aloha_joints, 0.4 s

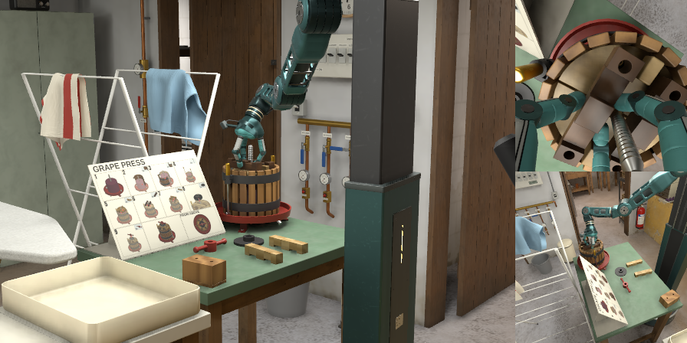R joints 41 44 46 39 -107 60, 515 -272 216, 12 1 -99, -13 -99 -2, 34, tips 0 -28 152, 21 12 151, -20 12 152. Torso joints 843. Base. Camera -900 1703 621, 56 -81 -18, -82 -57 0
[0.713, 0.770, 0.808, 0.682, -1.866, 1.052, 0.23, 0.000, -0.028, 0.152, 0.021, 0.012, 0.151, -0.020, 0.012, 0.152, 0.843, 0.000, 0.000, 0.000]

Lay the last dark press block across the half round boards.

[0.709, 0.776, 0.762, 0.676, -1.833, 1.029, 0.13, 0.000, -0.025, 0.151, 0.021, 0.010, 0.151, -0.020, 0.010, 0.151, 0.843, 0.000, 0.000, 0.000]
